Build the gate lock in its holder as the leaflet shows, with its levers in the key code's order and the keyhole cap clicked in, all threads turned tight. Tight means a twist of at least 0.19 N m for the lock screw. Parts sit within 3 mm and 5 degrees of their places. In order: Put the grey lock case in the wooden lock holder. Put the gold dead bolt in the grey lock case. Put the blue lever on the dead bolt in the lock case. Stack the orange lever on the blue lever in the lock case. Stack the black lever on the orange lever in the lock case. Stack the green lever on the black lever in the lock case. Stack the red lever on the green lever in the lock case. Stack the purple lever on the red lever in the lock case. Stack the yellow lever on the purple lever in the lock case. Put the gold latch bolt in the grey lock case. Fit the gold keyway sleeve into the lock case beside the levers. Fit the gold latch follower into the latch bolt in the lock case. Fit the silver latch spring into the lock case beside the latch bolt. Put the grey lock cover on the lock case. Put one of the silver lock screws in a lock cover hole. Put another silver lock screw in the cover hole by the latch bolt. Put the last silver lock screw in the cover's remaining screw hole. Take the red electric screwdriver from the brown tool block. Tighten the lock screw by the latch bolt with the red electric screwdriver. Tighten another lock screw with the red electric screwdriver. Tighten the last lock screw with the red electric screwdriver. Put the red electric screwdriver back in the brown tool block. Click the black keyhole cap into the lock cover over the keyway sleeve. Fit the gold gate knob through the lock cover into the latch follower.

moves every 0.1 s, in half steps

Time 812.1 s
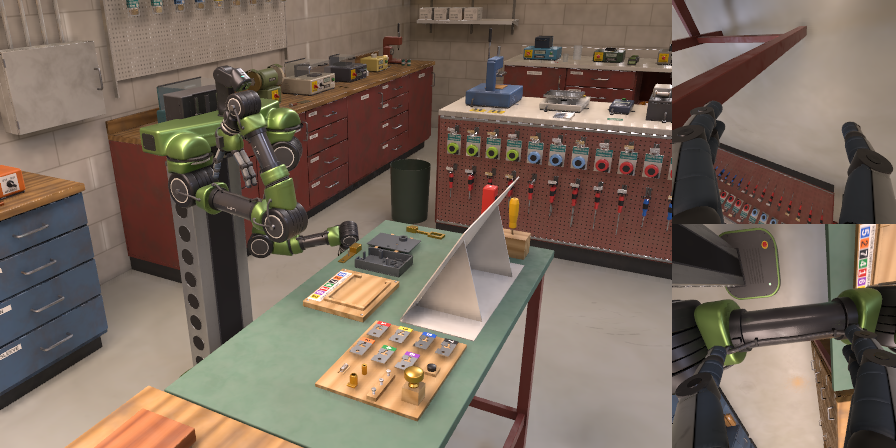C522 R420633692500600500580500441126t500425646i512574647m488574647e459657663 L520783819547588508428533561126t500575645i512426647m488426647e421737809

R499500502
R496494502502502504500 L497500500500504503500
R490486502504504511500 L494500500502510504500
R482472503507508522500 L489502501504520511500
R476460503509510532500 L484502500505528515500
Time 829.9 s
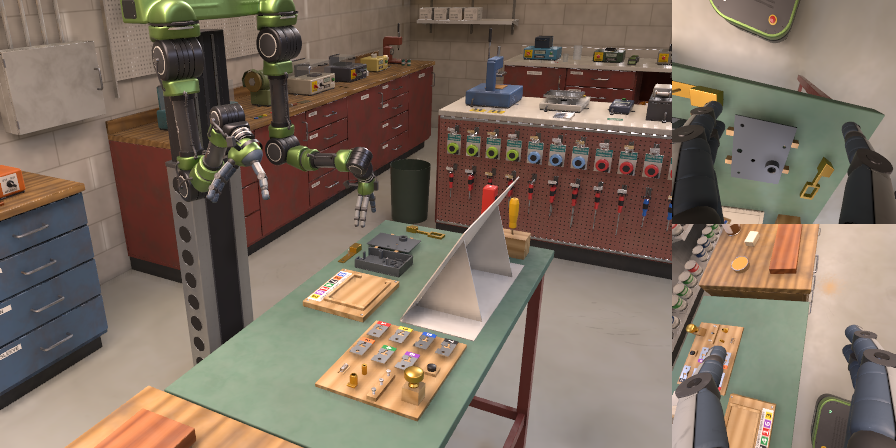C522 R435622621488574434405509528126t500425646i512574647m488574647e388643709 L523698770500600499539501592126t500575645i512426647m488426647e448644805

B541474475
B547470472
B548469471
B544471473
B537476477
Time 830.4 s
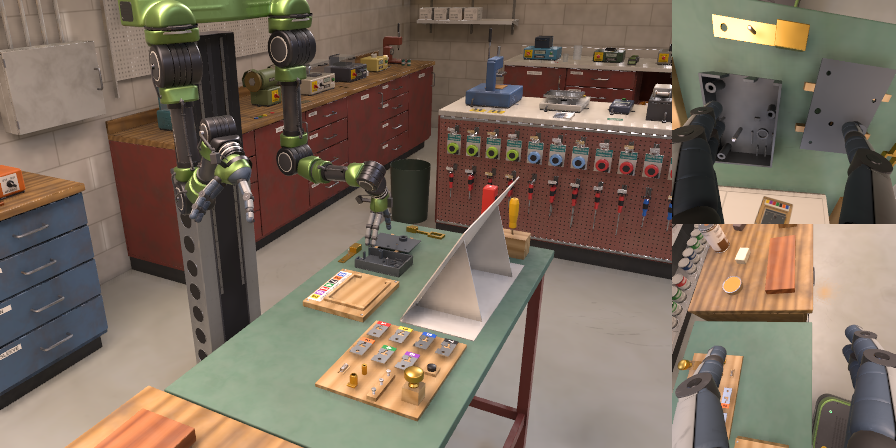C522 R430624587481575437408509538126t500425646i512574647m488574647e391643684 L532698728499600501548500588126t500575645i512426647m488426647e460644773

B526483484
R494492516500500500500 B513492491
hold
R501494511
hold
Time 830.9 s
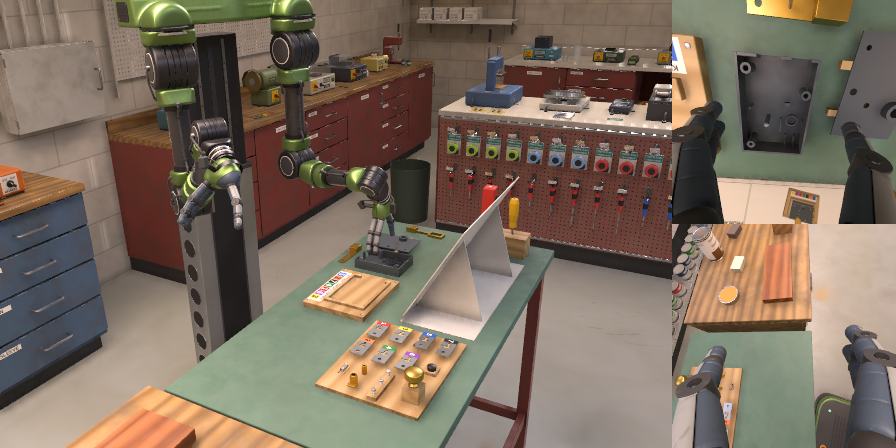C522 R425623580479575437409509541126t500425646i512574647m488574647e391643676 L533698717500600500550500586126t500575645i512426647m488426647e463644763

hold
hold
hold
hold
hold
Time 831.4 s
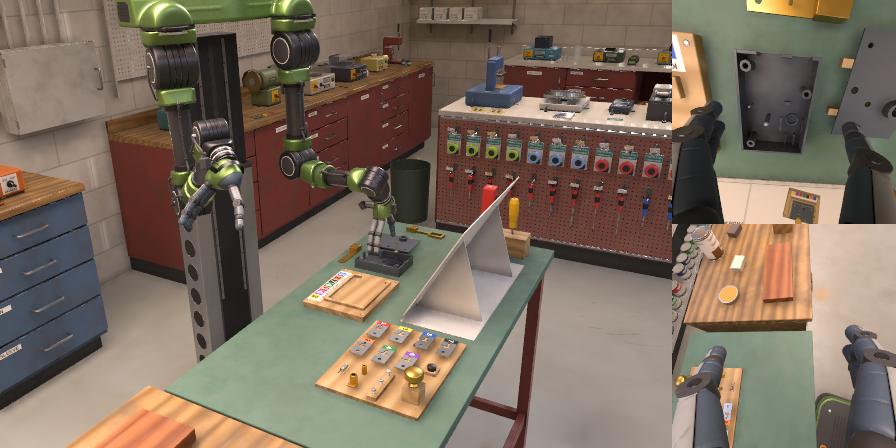C522 R426623580479575437409508541126t500425646i512574647m488574647e391643676 L533698717499600500550500586126t500575645i512426647m488426647e463644763

hold
hold
hold
hold
hold
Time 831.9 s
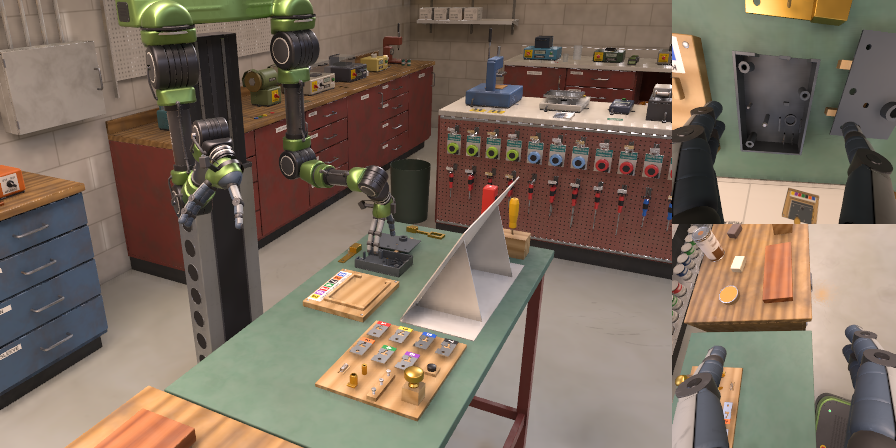C522 R426623580479575437409509541126t500425646i512574647m488574647e391643676 L533698717499600500550500586126t500575645i512426647m488426647e463644763

L500508497
L498516496498500499500
L498524496
L498526499
L500522500
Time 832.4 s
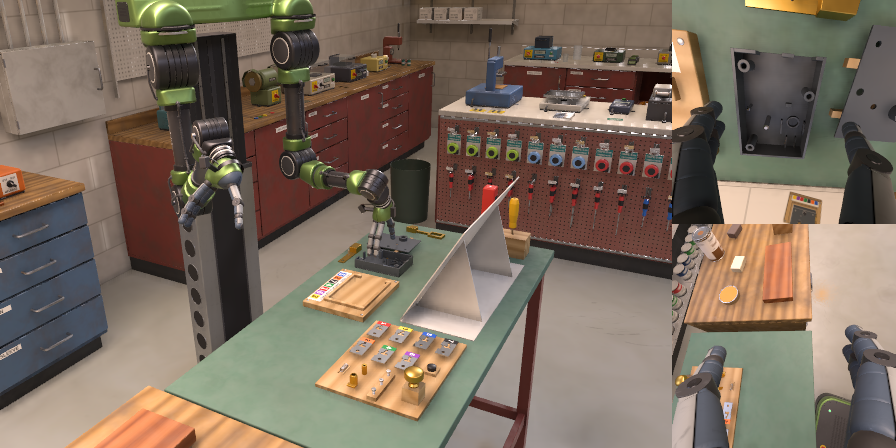C522 R426623580479575437409509541126t500425646i512574647m488574647e391643676 L533701716500600500550500586126t500575645i512426647m488426647e464644763

L500516500
L500510500
L499508502
hold
hold
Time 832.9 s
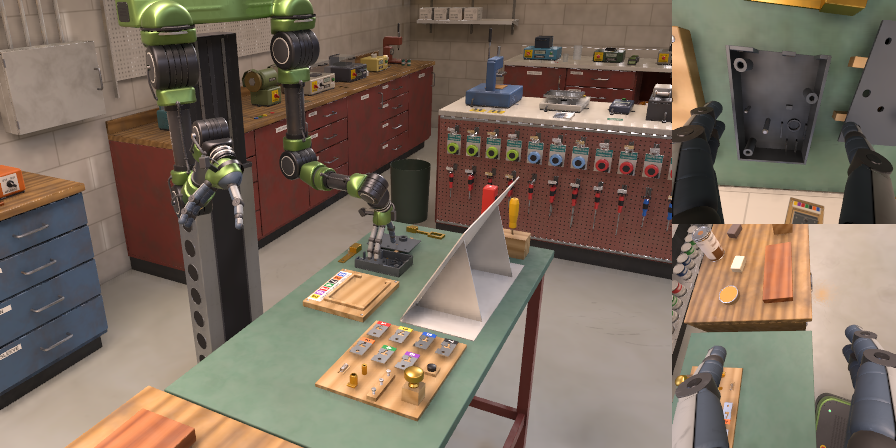C522 R426623580479575437409509541126t500425646i512574647m488574647e391643676 L533704716500600500550500586126t500575645i512426647m488426647e464644763

hold
L499500502
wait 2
L501484498500498500500
L502468494501498498500
L505454486
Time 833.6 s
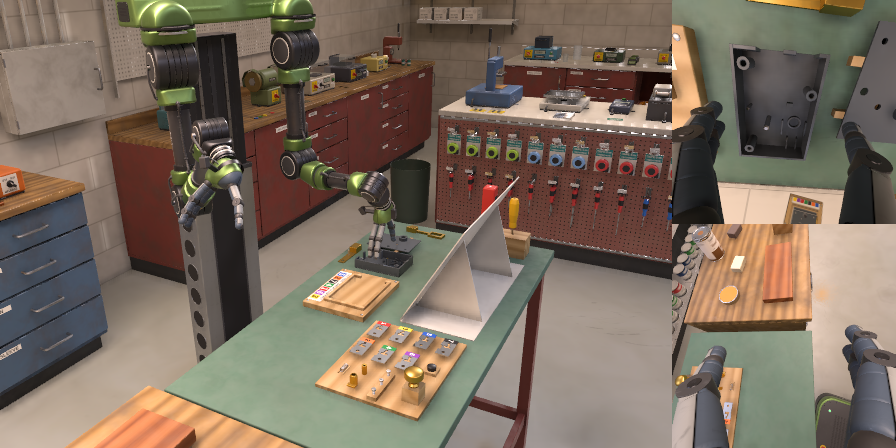C522 R426623580479575437409509541126t500425646i512574647m488574647e391643676 L534701716500600500550500587126t500575645i512426647m488426647e464644762

L506454478501500498500
L504478480
L503504484499500502500
L501520493
L500520497
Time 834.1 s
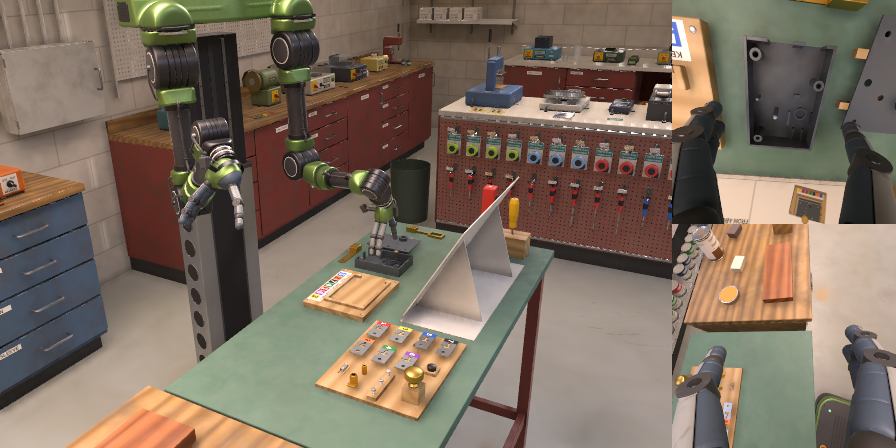C522 R426623580479575437409509541126t500425646i512574647m488574647e391643676 L535699712500600500550500587126t500575645i512426647m488426647e466644760

L499516502500500500500
L499512502
hold
hold
hold
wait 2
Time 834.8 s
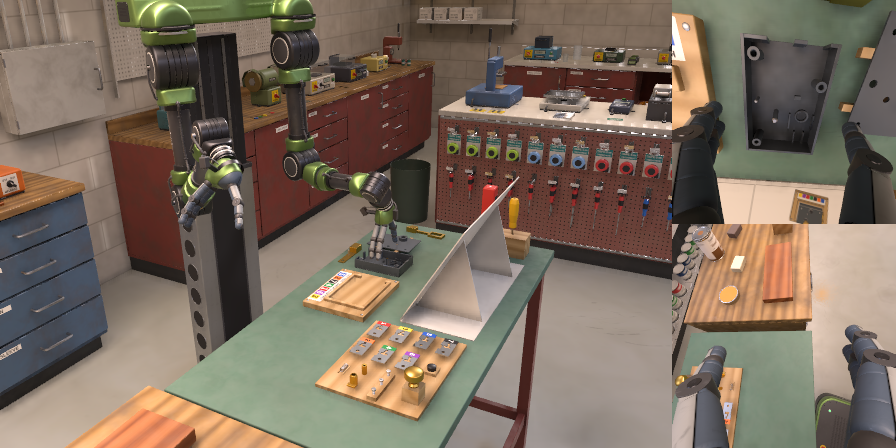C522 R426623580479575437409509541126t500425646i512574647m488574647e391643676 L535701712500600500550500587126t500575645i512426647m488426647e467644760

L497512503
L497528503
L499540502
L499546502
L499546502
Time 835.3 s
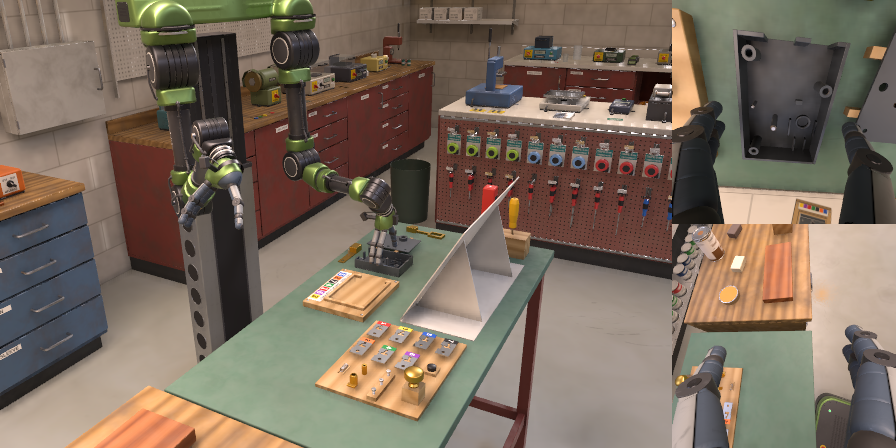C522 R426623580479575437409509541126t500425646i512574647m488574647e391643676 L534707712500600500550500587126t500575645i512426647m488426647e467644759

L499542502
L499528502
hold
hold
hold
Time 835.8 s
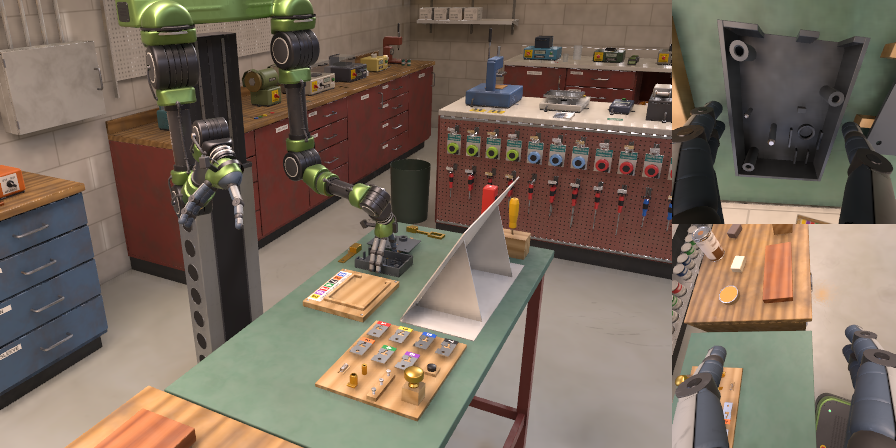C522 R426623580479575437409509541126t500425646i512574647m488574647e391643676 L534712712500600500550500587126t500575645i512426647m488426647e467644759

hold
Lt500492500i500509500m500509500
Lt500488500i500512500m500512500
Lt500489500i500511500m500511500
Lt500492500
Lt500493501i500505501m500505501
Lt500481502i500514502m500515502
Lt500468501i500525502m500525502
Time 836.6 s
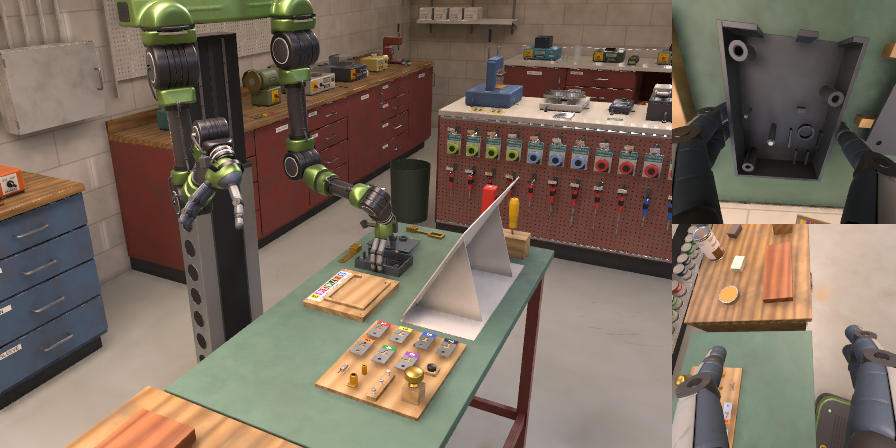C522 R426623580479575437409509541126t500425646i512574647m488574647e391643676 L534712712500600500550500587105t500561646i512439647m488439647e467644759

Lt500467501i500526502m500526502
Lt500466500i500528501m500528501
Lt500467500i500527501m500527501
Lt500468500
Lt500469500i500526501m500526501
hold
Lt500471501i500525501m500525501
L500496500i500524501m500524501
L498480499t500472501
L497462497500504500500
L495442488501514498500
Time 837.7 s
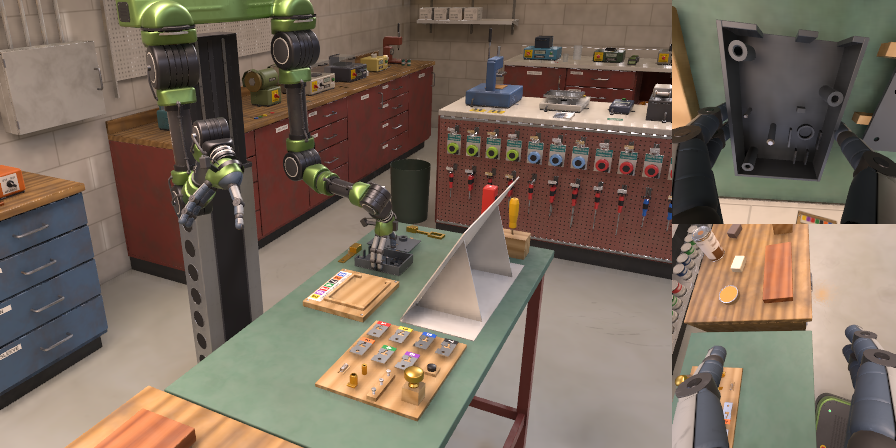C522 R426623580479575437409509541126t500425646i512574647m488574647e391643676 L534710712500600500551500586104t500560646i512440647m488439647e467644759

L491430476501526498500
L486426467500536497500
L483432459500542497500
L480444456500546497500
L478458452503548497500
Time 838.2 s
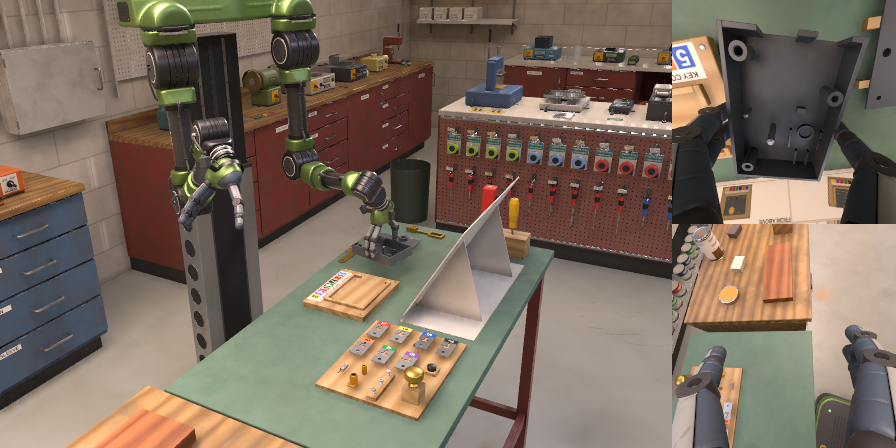C522 R426623580479575437409509541126t500425646i512574647m488574647e391643676 L532698704502600500572498570104t500560646i512440647m488439647e466644760

L474468451503550497500
L473476449503550497500
L471482451501550498500
L471486451501550498500
L468490451501550498500
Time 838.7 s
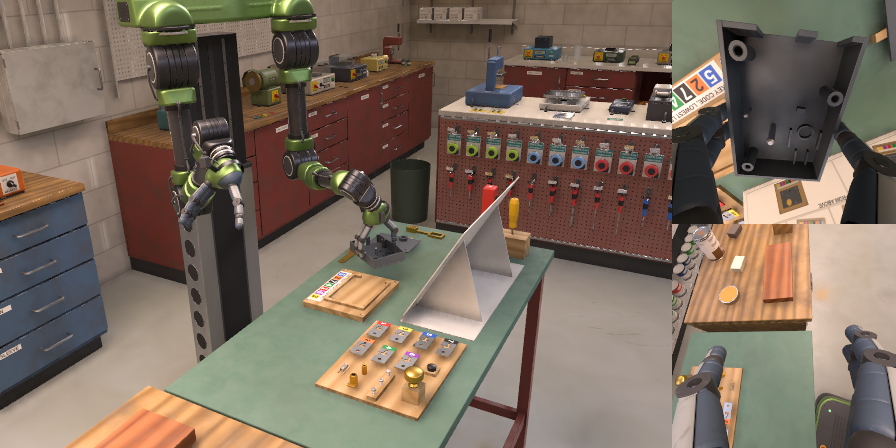C522 R426623580479575437409509541126t500425646i512574647m488574647e391643676 L527695694504600502592496540104t500560646i512439647m488439647e465644761

L467494450501550498500
L465496448502550501500
L467498447502550501500
L467498447502550501500
L465500446502548501500
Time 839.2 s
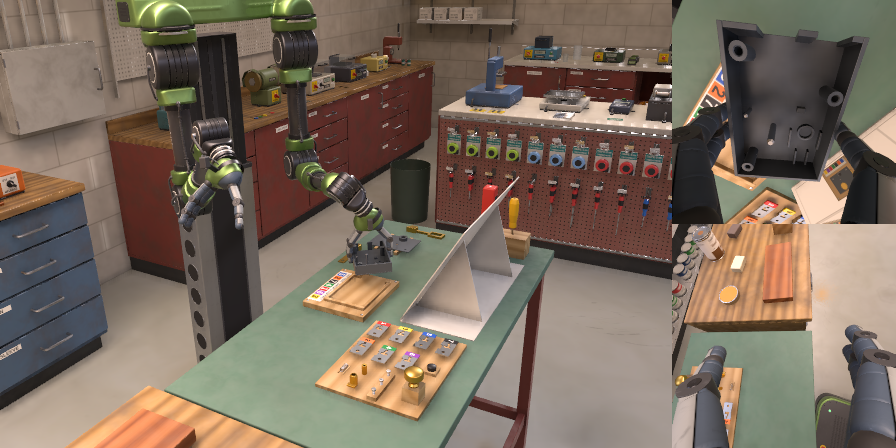C522 R426623580479575437409509541126t500425646i512574647m488574647e391643676 L520695683504600502600496505104t500560646i512440647m488439647e466644760

L464502447500548503500
L464502447500548503500
L464502444499550504500
L465500443499550504500
L464500441498550506500
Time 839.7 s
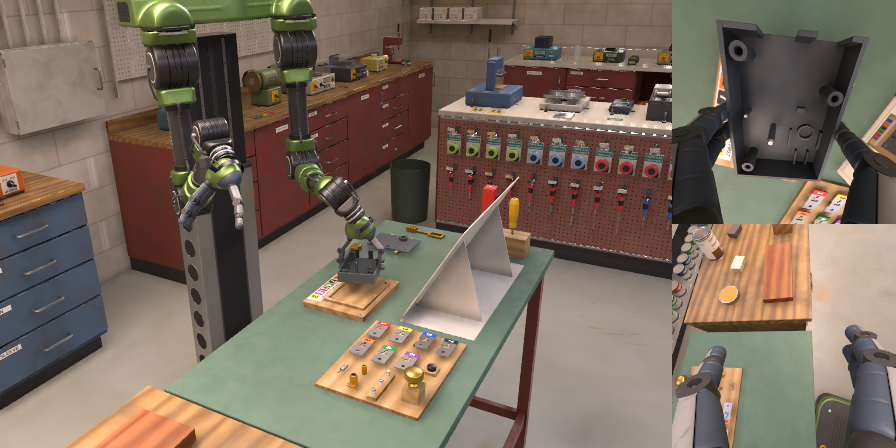C522 R426623580479575437409509541126t500425646i512574647m488574647e391643676 L513697671502600502596498471104t500560646i512439647m488439647e467644758

L464502444496548505500
L470514455496538505500
L478526467497528503500
L488526484
L494518492499508502500
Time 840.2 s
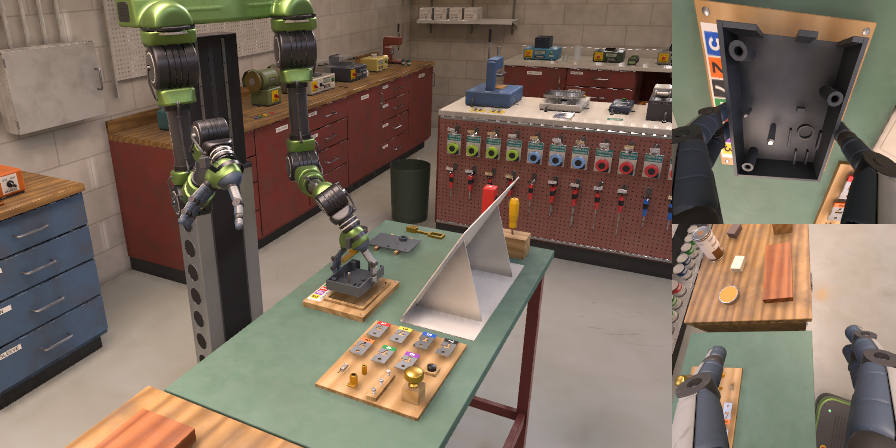C522 R426623580479575437409509541126t500425646i512574647m488574647e391643676 L508702663500600501587500450104t500560646i512440647m488439647e467644755

L497510500
L499508502
hold
hold
hold
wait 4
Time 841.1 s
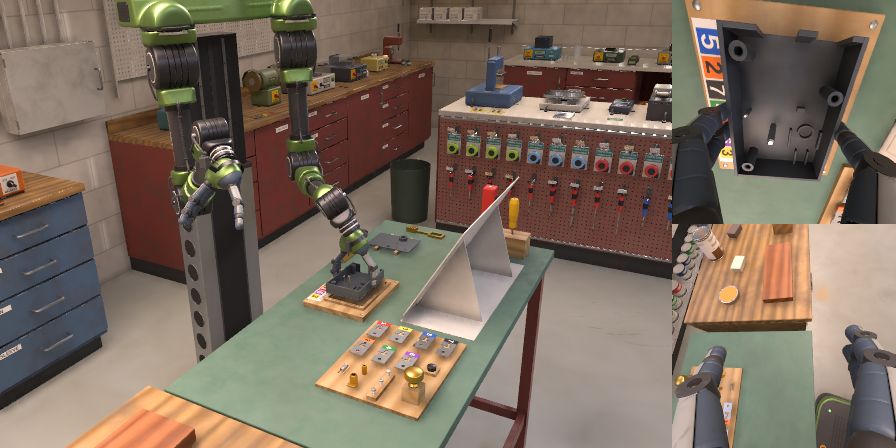C522 R426623580479575437409509541126t500425646i512574647m488574647e391643676 L508704663500600500586500449104t500560646i512440647m488439647e468644754

L500494497
L502494491
L506492487500498500500
L508492485
L508492485
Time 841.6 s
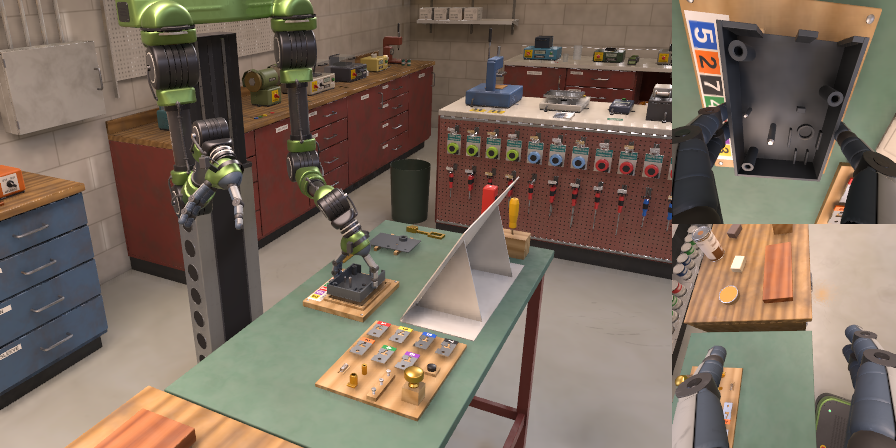C522 R426623580479575437409509541126t500425646i512574647m488574647e391643676 L509704661500600500587500450104t500560646i512440647m488439647e468643752

L506492487
hold
L501494498
L500498500
L499502502
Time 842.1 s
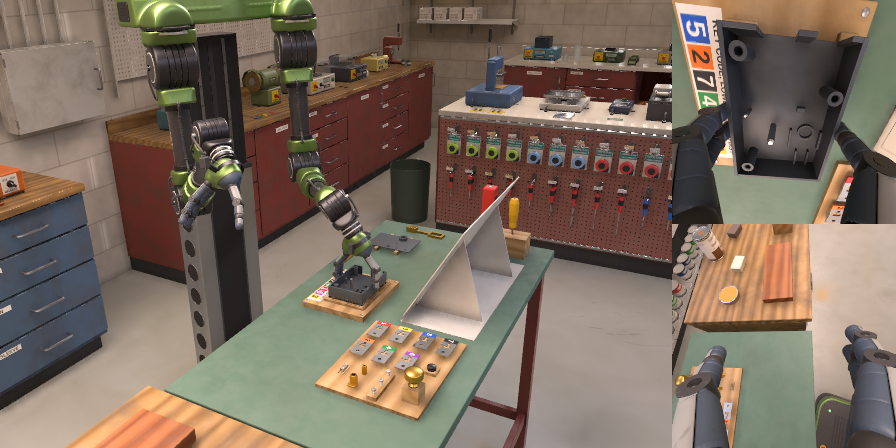C522 R426623580479575437409509541126t500425646i512574647m488574647e391643676 L510704659500600500587500450104t500560646i512440647m488439647e469643750

L499506502
L499508502
L499510502
L499510502
L499506502
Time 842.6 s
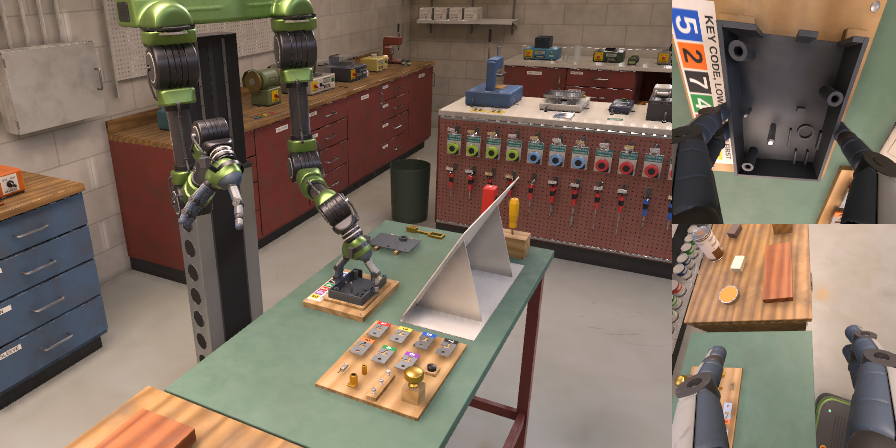C522 R426623580479575437409509541126t500425646i512574647m488574647e391643676 L510707659500600500587501450104t500560646i512440647m488439647e469643750

hold
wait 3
L500500503t500486501i500512501m500512501
Lt500501500i500500501m500500501
Lt500502500i500499500m500499500
Lt500503500i500498500m500498500
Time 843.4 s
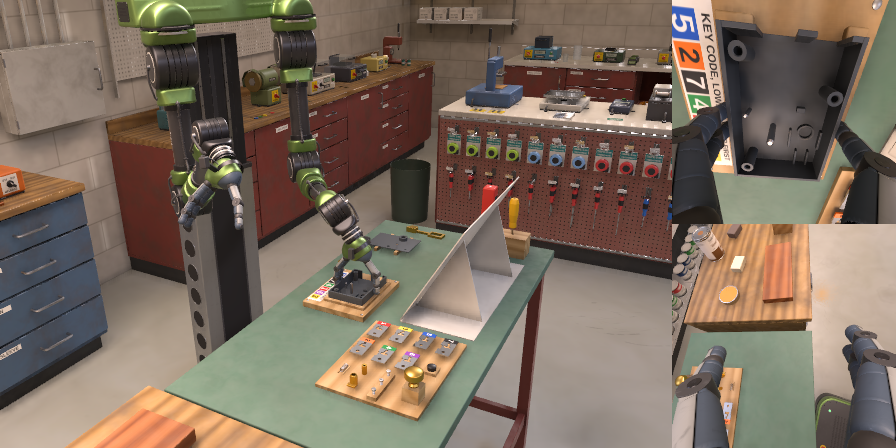C522 R426623580479575437409509541126t500425646i512574647m488574647e391643676 L510708659500600500587500450108t500562645i512437647m488437647e469643750

Lt500503500i500497500m500497500
Lt500506500i500494500m500494500
Li500496500m500496500
hold
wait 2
L497488503
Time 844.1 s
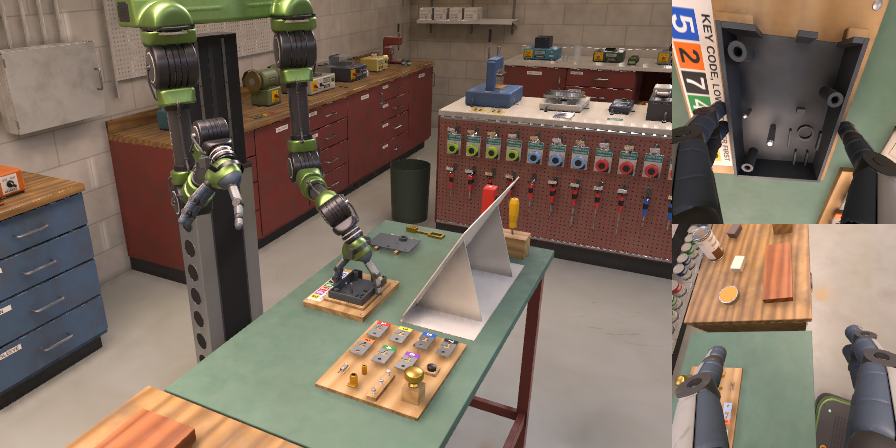C522 R426623580479575437409509541126t500425646i512574647m488574647e391643676 L510708659500600500587500450120t500569645i512432647m488432647e469643750

L499472502
L499458502
L499450502
L500456503
hold
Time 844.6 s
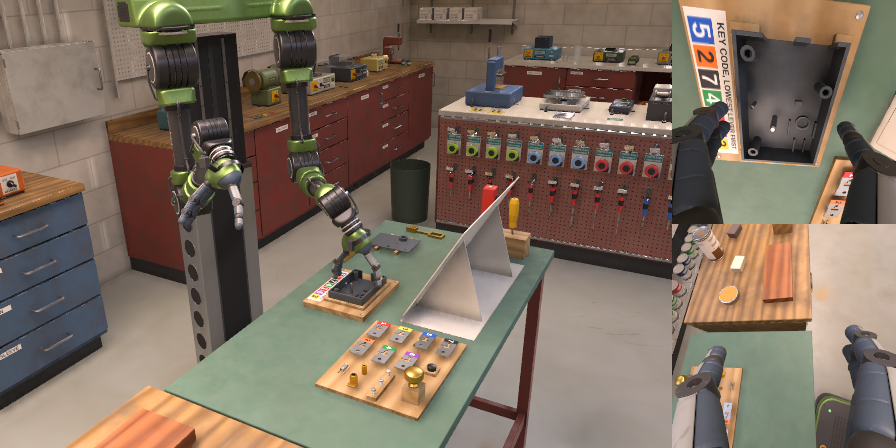C522 R426623580479575437409509541126t500425646i512574647m488574647e391643676 L510701659500600500587500450120t500569645i512432647m488432647e469643750

L499486502
hold
hold
hold
Rt500504500i500496500m500496500 L507492519500492497500
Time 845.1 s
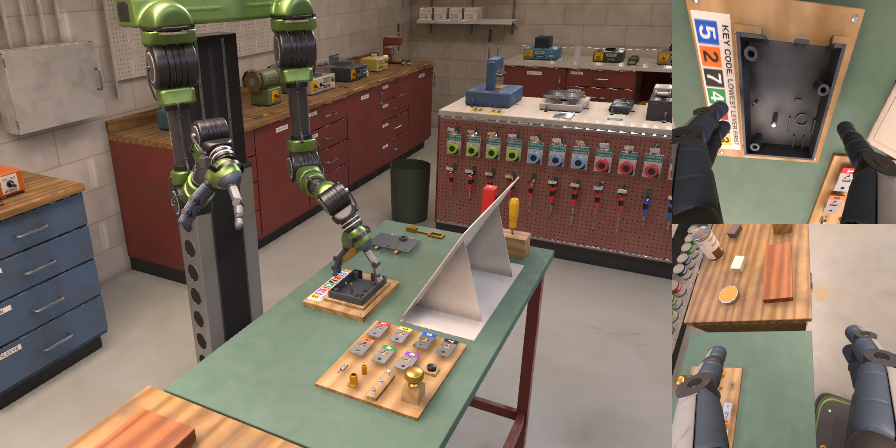C522 R426623580479575437409509541126t500425646i512574647m488574647e391643676 L510699659500600500587500450120t500569645i512432647m488432647e469643750

Rt500512500i500488500m500488500 L515482537501482493500
L525472562502470489500
R500500506t500511499i500489499m500489499 L531466580503460487500
R507506517503498503500t500511500i500489500m500489500 L537460591502456486500
R516514533507494504500t500511500i500489500m500489500 L538458597503452484500
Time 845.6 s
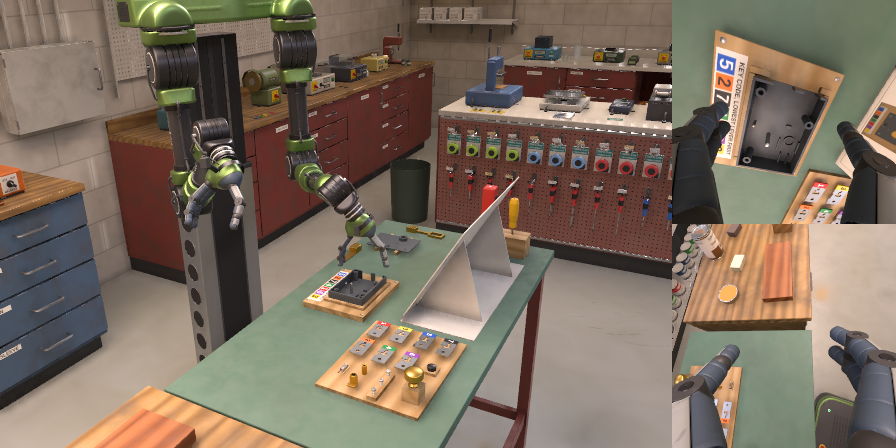C522 R427624581479575438409508540096t500443646i512556647m488556647e391643676 L516693673507600502596494472120t500569645i512432647m488432647e467644757

R531526559513490509500t500512500i500488500m500488500 L539458595503452484500
R544538581519486511500t500511500i500489500m500489500 L539458595503452484500
R553548597524482515500t500511500i500488500m500488500 L537458594502452483500
R558552607525480517500t500512500i500488500m500488500 L539458592500452482500
R560554611527478515500t500501500i500499500m500499500 L537458591497454482500
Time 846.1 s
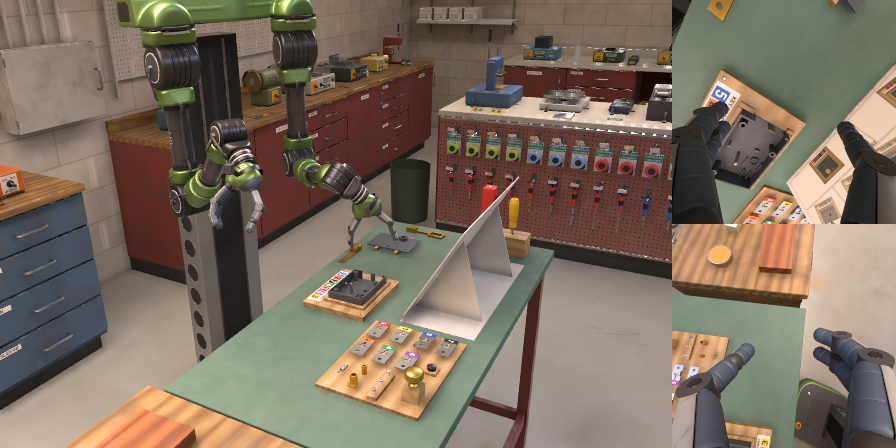C522 R436632598478581446405494530062t500460646i512539647m488539647e389644681 L524685692517598507598483505120t500569645i512432647m488432647e464644765

R560554614525478514500t500509499i500494499m500494499 L538460590497454482500
R558554612525476511500t500503500i500497500m500497500 L537460588496454480500
R557554614525476511500t500505500i500495500m500495500 L537460585496454480500
R557552614525474508500t500510498i500492499m500492499 L535460584494454479500
R557552617523474507500t500501500i500498500m500498500 L534460583493454478500
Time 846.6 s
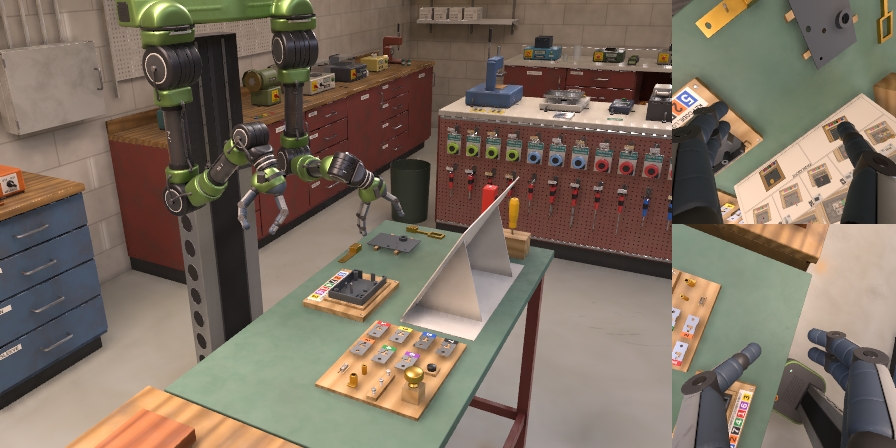C522 R449644622479587456402482512047t500468645i512532646m488532646e385644684 L532677709527596510588471537120t500569645i512432647m488432647e460643771

R557552617522474506500 L534460583492454479500
R557552617523472504500t500496501 L534460580490456478500
R556550615521472503500 L532460579489456479500
R554550617521470503500 L532462576487456478500
R556550618520470502500 L530462575487456478500
